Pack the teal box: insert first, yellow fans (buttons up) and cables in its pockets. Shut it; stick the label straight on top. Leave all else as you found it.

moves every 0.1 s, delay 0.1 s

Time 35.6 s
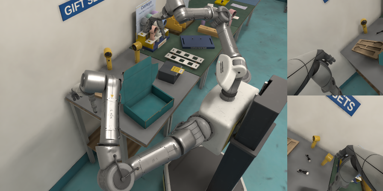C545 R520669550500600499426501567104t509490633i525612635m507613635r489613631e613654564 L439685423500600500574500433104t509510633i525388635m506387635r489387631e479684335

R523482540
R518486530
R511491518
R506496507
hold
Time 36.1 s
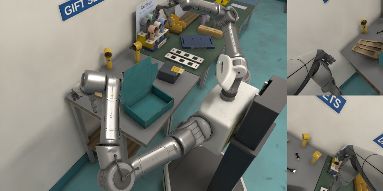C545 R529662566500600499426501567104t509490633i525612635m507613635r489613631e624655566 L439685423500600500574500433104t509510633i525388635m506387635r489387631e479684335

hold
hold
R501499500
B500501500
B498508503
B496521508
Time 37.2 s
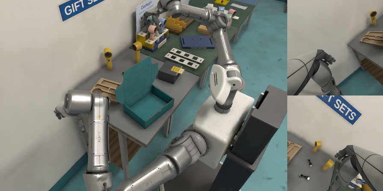C545 R506662537500600500421500562104t509490633i525612635m507613635r489613631e601655544 L426685388500600500579500438104t509510633i525388635m506387635r489387631e472684303

B488558522
B489552520
B491543517
B493531513
B496518508
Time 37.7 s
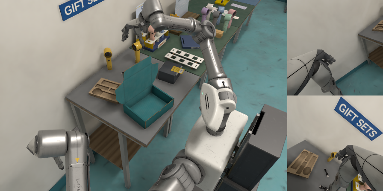C545 R485662507501600500418500557104t509490633i525612635m507613635r489613631e580655520 L416685352501600500583500444104t509510633i525388635m506387635r489387631e468684272

hold
hold
hold
hold
hold
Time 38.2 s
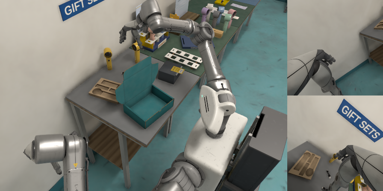C545 R485662506500600500417501556104t509490633i525612635m507613635r489613631e579655519 L416685351500600500583500444104t509510633i525388635m506387635r489387631e468684270

hold
hold
hold
L505502512500503500500t500497501i500503501m500503500r500503500
L508505524500507500500t501494501i500507501m500507500r500507500
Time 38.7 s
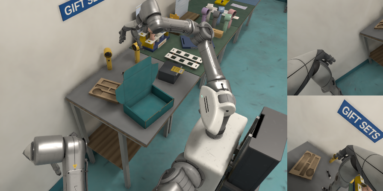C545 R484662505500600500417500556104t509490633i525612635m507613635r489613631e579655519 L416685352501600500582500443104t509509633i525388635m506388635r489387631e467684270

L511507538500511500500t501491500i500509500m500510500r500510500
L512508547500513500500t502490500i500510500m500511500r500510500
L514509552500514500500t502491499i500509499m500510500r500510500
L514510552501514500500t502491500i500510500m500510500r500511500
L515510551501514500500t501495500i500504500m500505500r500505500
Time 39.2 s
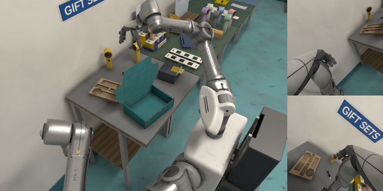C545 R484662505501600500417500556104t509490633i525612635m507613635r489613631e579655519 L421690374501600499568499427078t511496634i525403635m506402635r489402631e455689283

L515510551501514500500t501495500i500504500m500504500r500504500
L514509551501514501500t500491500i500505500
L513510551501514500500t500499500i500501500
L514510551501514500500t500496500i500502500m500502500
L514510551501514500500t500503500i500499500m500501500
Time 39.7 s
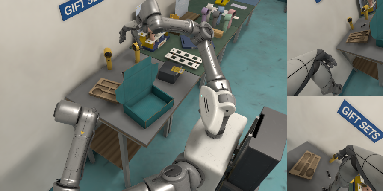C545 R484662505500600500417500556104t509490633i525612635m507613635r489613631e579655519 L428696402500600499547499412064t512488634i525409636m506408635r489407631e441696305

L514510551501514500500
L514510551501514500500
L513510551501514501500t500501500
L513510551501514501500
L513510551501514500500
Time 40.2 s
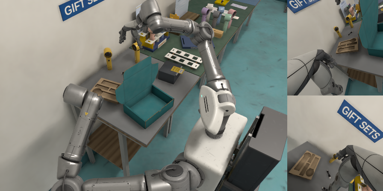C545 R485662506500600500417500556104t509490633i525612635m507613635r489613631e579655519 L436702432500600499520499402065t512490634i525409636m506409635r489407631e435701336

L513510550501514500500
R501499499 L513510550501514500500
L513509550501514500500
L513510551501514500500
L513510550501514501500
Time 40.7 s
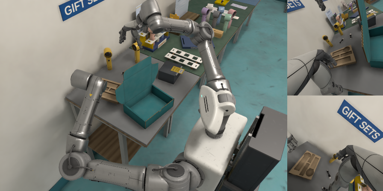C545 R485662506500600500417500556104t509490633i525612635m507613635r489613631e579655519 L442707457500600499496499400065t512490634i525409636m506409635r489407631e436703356

L513510550501514501500
L512510550502514500500
L512510550502514500500
L511510548501513500500
L510508539501510500500
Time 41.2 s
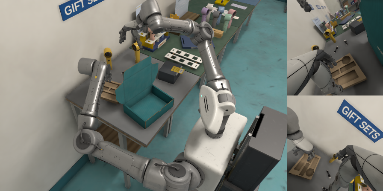C545 R485662506500600500417500556104t509490633i525612635m507613635r489613631e579654519 L449713485500600499470499405065t512490634i525409636m506409635r489407631e445702382

L507505528501507501500
L502502513502504501500
L500500503
L499499498501500500500
hold
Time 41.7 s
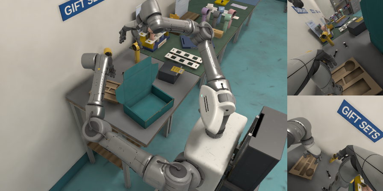C545 R485662506500600500417500556104t509490633i525612635m507613635r489613631e579654519 L451715495500600500461500408065t512490634i525409636m506409635r489407631e452699394

L500500498
L500506498
L499514498
L498523498
L499528498
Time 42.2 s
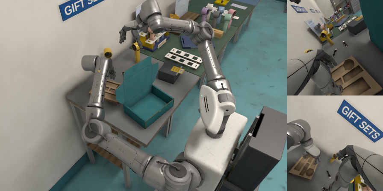C545 R485662506500600500417500556104t509490633i525612635m507613635r489613631e579654519 L451721495500600500461500408065t512490634i525409636m506409635r489407631e451703393

L500528498
L501525498
L500519498
L500512499
L501505499
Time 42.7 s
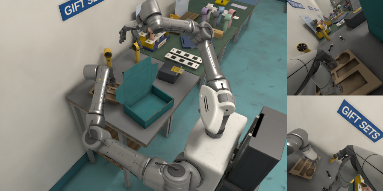C545 R485662506500600500417500556104t509490633i525612635m507613635r489613631e579654519 L451733495500600500461500408065t512490634i525409636m506409635r489407631e451712391

L501501499
Lm500499500
hold
Lt500498500i500501500m500501500r500502500
Lt501495500i500505500m500505500r500505500
Lr500505500
Lt501495500m500505500r500505500
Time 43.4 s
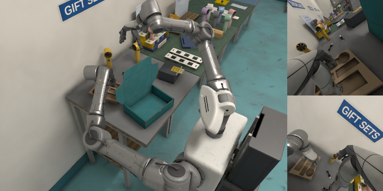C545 R485662506500600500417500556104t509490633i525612635m507613635r489613631e579655519 L451733495500600501461500408062t512489634i525410635m506411635r489411631e451712391

L500501498t501495500i500505500m500505500r500505500
Lt501495500m500505500r500505500
Li500505500m500505500r500505500
Lt501495500i500505500m500499500r500505500
Li500505500m500499500r500505500
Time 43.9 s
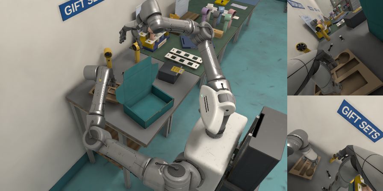C545 R485662506500600500417500556104t509490633i525612635m507613635r489613631e579655519 L451733495500600501461500408054t513485634i525413636m506417635r489418631e451712391

Lt501496500i500505500r500499500
Lt500500501i500505500r500499500
Li500505500
Lt500501500i500506500
Lt500496500i500502500m500501500r500501500
Lt500494499i500502499
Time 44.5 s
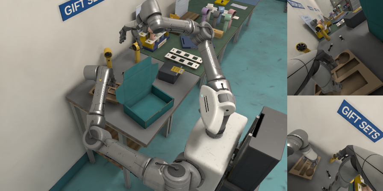C545 R485662506500600500417500556104t509490633i525612635m507613635r489613631e579655519 L451733495500600500461500408051t513484634i525417636m506416635r489417632e451711392

Lt501493499i500503499m500502500
hold
hold
L500495498
L500488497500499499500
L499477495500498499500
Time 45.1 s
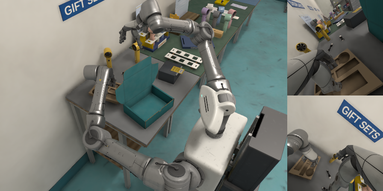C545 R485662506500600500417500556104t509490633i525612635m507613635r489613631e579655519 L450731495500600500461500408050t513482634i525417635m506416635r489418632e451711391

L497469491499497499500
L495463486499495499500
L493459483498494499500
L492457480498493499500
L492454479498492498500
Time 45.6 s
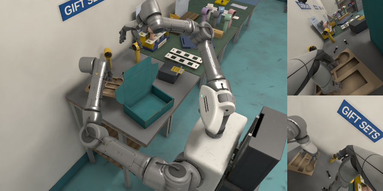C545 R485662506500600500417500556104t509490633i525612635m507613635r489613631e579654519 L448715489502600498469499405050t513482634i525417635m506416636r489418632e449703389

L492452478498492498500e496468490
L491450477498492498500e498467491
L491450476498492498500e500469493
L492452476497491498500e502469494
L495451475497491499500
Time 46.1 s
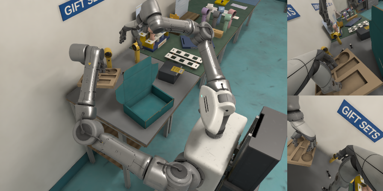C545 R485662506500600500417500556104t509490633i525612635m507613635r489613631e579654519 L443687476506600494485495401050t513482634i525417635m506416636r489418632e447683383

L499451473498491499500
L505453472498490499500
L511455471498489499500
L519459470498490500500e502474483
L526463468498490501500e501471475
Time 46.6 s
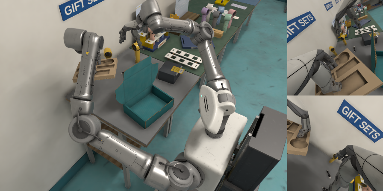C545 R485662506500600500417500556104t509490633i525612635m507613635r489613631e579654519 L446665463509599493502493400050t513482634i525417635m506416636r489418632e448671377

L533470468498490501500e501471472
L539476470498490501500e504469470
L544483472499491501500e504475474
L547489474499491502500
L549496476499491502500
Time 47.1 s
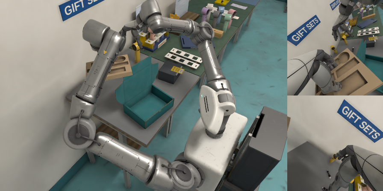C545 R485662506500600500417500556104t509490633i525612635m507613635r489613631e579654519 L465652448508599492521490403050t513482634i525417635m506416636r489418632e449656362

L550502479499491502500e509479482
L551510484500491502500e510478483
L550518488500490502500
L545528495500489502500
L539536501501489502500
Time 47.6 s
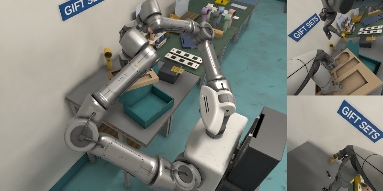C545 R485662505500600500417500556104t509490633i525612635m507613635r489613631e579655519 L491657439504600493539492408050t513482634i525417635m506416636r489418632e453646354

L533541507501489501500
L528543510501489501500
L523545513502490501500
L520547515502490501500
L516548517502491501500
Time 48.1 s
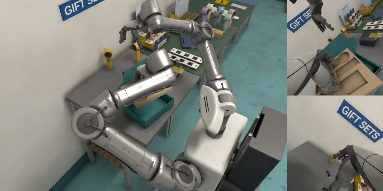C545 R485662506500600500417500556104t509490633i525612635m507613635r489613631e579655519 L506681445502600496557495418049t513482634i525417635m506416636r489418632e456645364

L513548518502491501500
L511547519503491501500
L509545519503492501500
L507538515502494501500
L505527510501496501500
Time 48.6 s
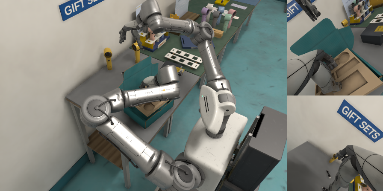C545 R485662506500600500417500556104t509490633i525612635m507613635r489613631e579655519 L513708456500600499570500428049t513482634i525417635m506416636r489418632e459654384

L503513505501498500500
hold
hold
hold
hold
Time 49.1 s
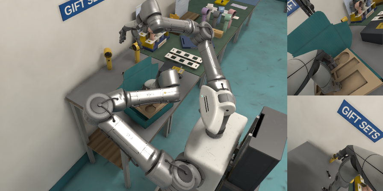C545 R485662506500600500417500556104t509490633i525612635m507613635r489613631e579655519 L513712458500600500571500430049t513482634i525417635m506416636r489418632e460656387

hold
L500498498
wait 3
L496501502499499501500
L493505506499499502500
L492514508499500503500
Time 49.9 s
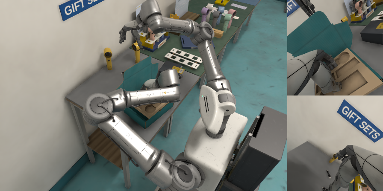C545 R485662506500600500417500556104t509490633i525612635m507613635r489613631e579655519 L513712458499600500572500430049t513482634i525417635m506416636r489418632e460656387

L493521506499500502500
L496526503499500501500
L499528500
L501526499
L501523498
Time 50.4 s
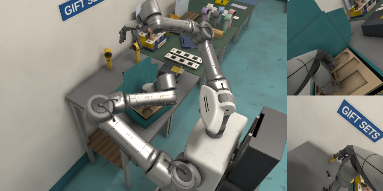C545 R485662506500600500417500556104t509490633i525612635m507613635r489613631e579655519 L510725461497600497572501430049t513482634i525417635m506416636r489418632e458665392

L500516498
L500510499
L500504499
hold
hold
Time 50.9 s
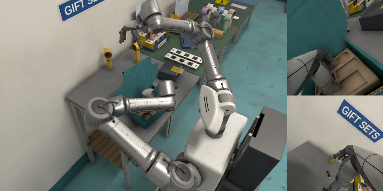C545 R485662506500600500417500556104t509490633i525612635m507613635r489613631e579655519 L510732461497600498572501430049t513482634i525417635m506416636r489418632e458669393

L500499499t500496500i499503500
Lt500499500i500501500m500501500
Lt500501500i500499500m500499500r500499500
hold
Lt500501500i500499500m500498500r500498500
Lt500501500i500499500r500498500
Lt499503500i500497500m500497500r500496500
Lt499504500i500496500m500497500r500494500
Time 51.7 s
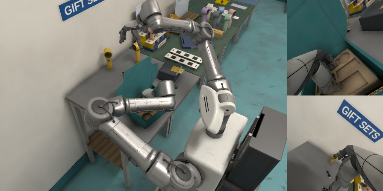C545 R485662506500600500417500556104t509490633i525612635m507613635r489613631e579655519 L510732461497600498572501430053t513484634i525415635m506414636r489416632e458669393

hold
Lr500498500
hold
hold
L501494498
L501488498e502489496
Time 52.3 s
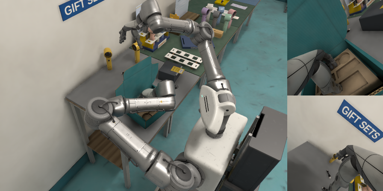C545 R485662506500600500417500556104t509490633i525612635m507613635r489613631e579655519 L510732461497600498572501430060t512487634i525412635m506412636r489411632e458669393

L501477497e503484494
L503468497e503481492
L507461495
L511461493
L518469492
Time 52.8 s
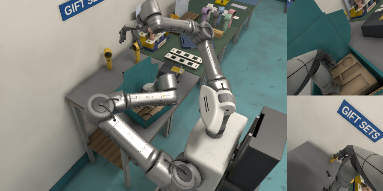C545 R485662506500600500417500556104t509490633i525612635m507613635r489613631e579655519 L512717460497600498572501430060t512487634i525412635m506412636r489411632e461657389

L522480492
L516484489
L506485487
L501490490
L500496495
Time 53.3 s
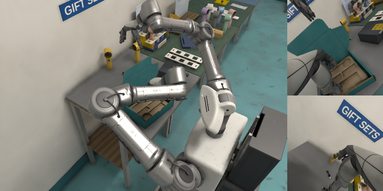C545 R485662506500600500417500556104t509490633i525612635m507613635r489613631e579655519 L519706455496600498572501430060t512487634i525412635m506412636r489411632e465650388

hold
hold
hold
B499496500
B497490500
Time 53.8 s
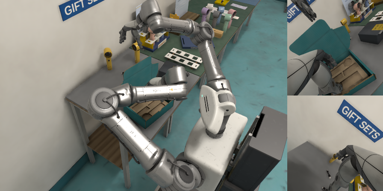C545 R485662506500600500417500556104t509490633i525612635m507613635r489613631e579655519 L519706455497600498572501430060t512487634i525412635m506412636r489411632e465650388

B495482500
B493475500
B491468500
B488461500
B487455500
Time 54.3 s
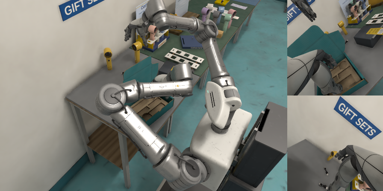C545 R493662513500600500417500556104t509490633i525612635m507613635r489613631e587654526 L527706462497600498572501430060t512487634i525412635m506412636r489411632e473650395

B485450500
B484445499
B483440499
B482436499
B481434499
